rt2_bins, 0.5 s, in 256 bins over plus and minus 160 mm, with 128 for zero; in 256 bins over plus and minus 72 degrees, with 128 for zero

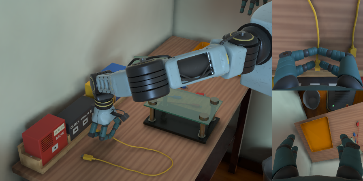R 362 -392 1078, 0 0 -100, 0 100 0, 112, tips 19 -66 131, 19 66 131, -19 66 131, -19 -66 131. L 412 421 798, -2 -1 -100, -26 97 0, 0, tips 19 5 109, 19 -7 109, -19 -13 108, -19 12 108. Base. Camera -352 1058 1599, 60 -61 -52, -71 -70 1

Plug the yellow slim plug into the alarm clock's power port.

0 128 128 128 128 128 128 0 128 128 128 128 128 128 128 128 128 128 128 128 128 128 130 128 128 128 255 128 128 128 128 128 128 128 128 128 128 128 128 128 128 128
